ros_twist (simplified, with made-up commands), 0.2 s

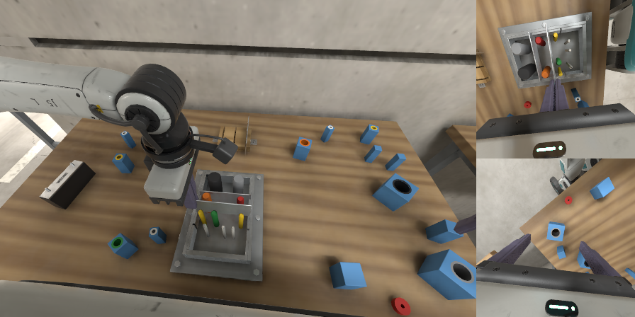R 247 -416 156, 0 0 -100, 71 70 0, 128. L 325 127 96, 0 2 -100, -100 0 0, 2. Base. Head 5 52. Camera 145 7 486, 62 6 -78, 10 -100 0

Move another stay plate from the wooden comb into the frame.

right_twist: {linear: {x: 0.000, y: 0.000, z: 0.000}, angular: {x: 0.00, y: 0.00, z: 0.00}}
right_gripper: {position: 0.128}
left_twist: {linear: {x: 0.012, y: -0.004, z: -0.009}, angular: {x: -0.02, y: 0.00, z: 0.00}}
left_gripper: {position: 0.000}
cmd_vel: {linear: {x: 0.000, y: 0.000}, angular: {z: 0.00}}
head: {pan: 0.00, tilt: 0.00}
